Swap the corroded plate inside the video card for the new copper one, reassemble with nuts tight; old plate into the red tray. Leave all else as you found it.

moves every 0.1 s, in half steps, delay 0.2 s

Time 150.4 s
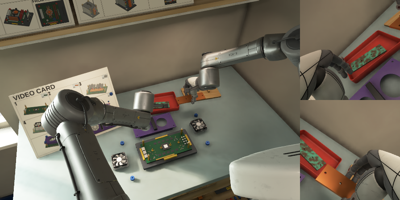C547 R542704443500600501476499597039t514523634i526578635m506578635r488547560e609598387 L488712425497600502513502401073t511493634i526405636m507405635r489457571e445614342

R447484409499496498500t501521495 L449508402497494500500e437498448
R447488409t501521495 L448508401497492500500e440498445
R448494411499496498500t501521495 L451508401497492497500e442500441
R448498411t501521495 L452508403497492497500
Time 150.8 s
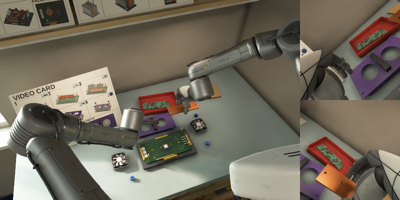C547 R531700424500600500473499596039t514523634i526578635m506578635r488547560e602591385 L477713404498600501519502402073t511493634i526405636m507405635r489457571e429613330

R449506412499496498500t500521495 L449508402497492500500
R451516414500496500500t500521495 L453504410497494500500
R453528417498496501500t500521495e431522494 L464504424497496500500
R461544429t500521495m500491498 L474504446497496500500
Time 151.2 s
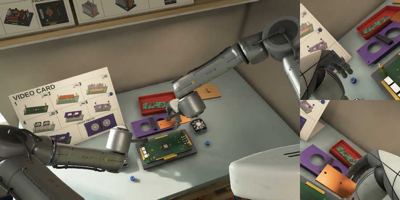C547 R519701405500600500471500596039t514523634i526578635m506578635r488547560e590589384 L466714383500600501524501403073t511493634i526405636m507405635r489457571e416613315

R473558447500498500500t500521495 L489502473
R486560470500498500500t500521495
R496546488t500520495m500490497
R502526496t500520495
